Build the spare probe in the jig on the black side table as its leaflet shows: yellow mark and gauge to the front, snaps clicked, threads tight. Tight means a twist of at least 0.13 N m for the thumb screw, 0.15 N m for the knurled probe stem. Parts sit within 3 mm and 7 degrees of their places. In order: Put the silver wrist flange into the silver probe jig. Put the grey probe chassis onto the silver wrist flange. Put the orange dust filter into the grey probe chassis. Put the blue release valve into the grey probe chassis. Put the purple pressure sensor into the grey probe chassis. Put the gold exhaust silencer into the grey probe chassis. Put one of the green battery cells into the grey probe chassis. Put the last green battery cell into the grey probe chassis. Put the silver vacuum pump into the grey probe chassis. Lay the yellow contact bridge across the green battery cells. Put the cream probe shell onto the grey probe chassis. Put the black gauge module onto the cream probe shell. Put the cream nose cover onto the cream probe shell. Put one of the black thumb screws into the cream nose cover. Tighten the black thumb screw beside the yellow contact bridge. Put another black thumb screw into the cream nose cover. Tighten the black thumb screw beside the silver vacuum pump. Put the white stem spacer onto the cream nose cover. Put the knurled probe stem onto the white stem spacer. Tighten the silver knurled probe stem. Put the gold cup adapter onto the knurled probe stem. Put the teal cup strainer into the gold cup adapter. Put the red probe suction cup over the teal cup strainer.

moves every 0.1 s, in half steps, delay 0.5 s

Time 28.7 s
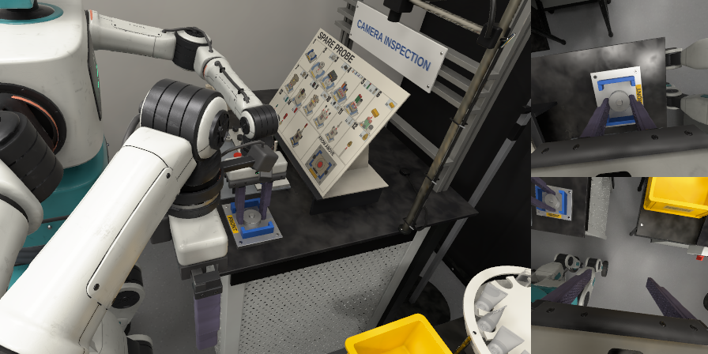C539 R485613320500600500535500406128e456570255 L506663406501600500406501466046e463586468

hold
hold
L500488500
L499468498
L492454514500494500500
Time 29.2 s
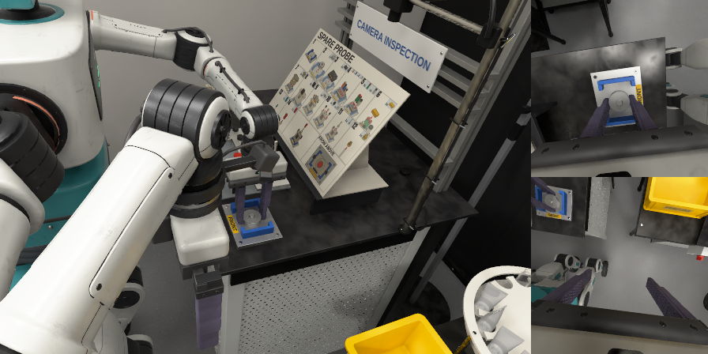C539 R485613320500600500535500406128e456570255 L506663406501600500406501466046e463586468

L481448542500484500500
L469456565500472500506e473474568
L463472578500464500500e462482577
L460484585498460501500e453494577
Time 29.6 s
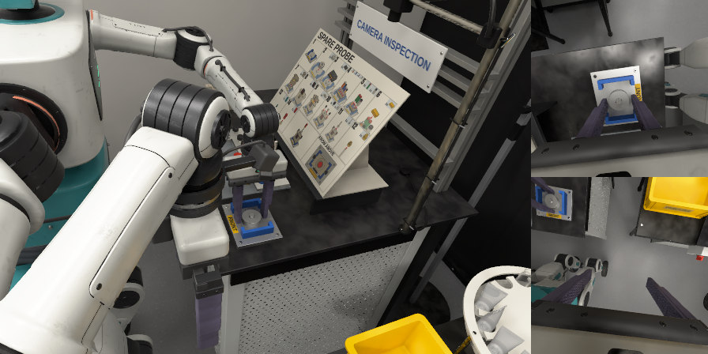C539 R485613320500600500535500406128e456570255 L505661406500600500406500466055e463585468

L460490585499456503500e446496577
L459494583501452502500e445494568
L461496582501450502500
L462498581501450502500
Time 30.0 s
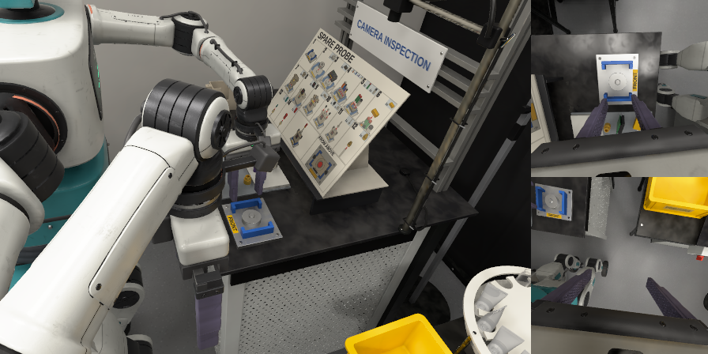C539 R485613320500600500535500406128e456570255 L500651417501600500412501452055e460580477

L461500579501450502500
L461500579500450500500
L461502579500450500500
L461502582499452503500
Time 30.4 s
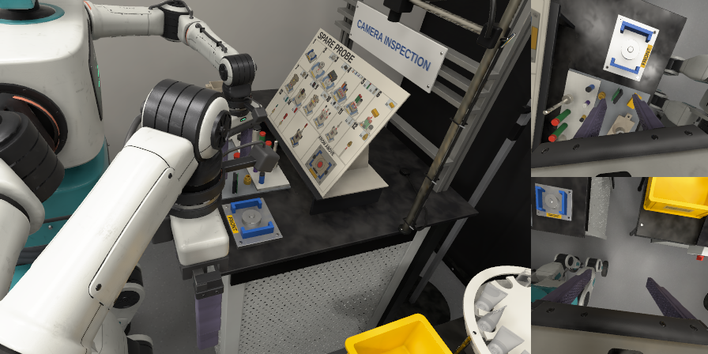C539 R485613320500600500535500406128e456570255 L492649435501600500435501424061e449579495

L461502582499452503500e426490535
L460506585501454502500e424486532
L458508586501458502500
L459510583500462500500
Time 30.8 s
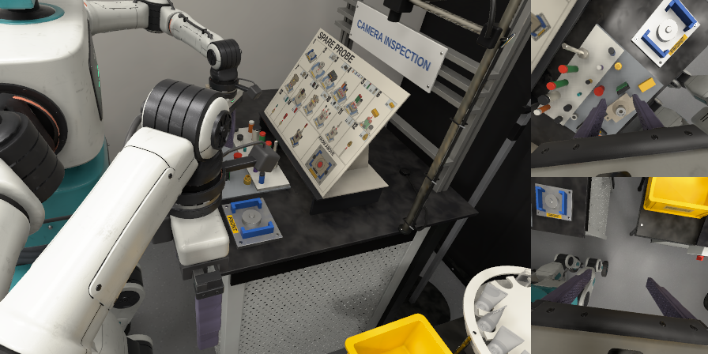C539 R485613320500600500535500406128e456570255 L483648454501600500468500405061e434579507

L461516579500468500500
L471522560501480502500
L489526528501490502500
L499522505
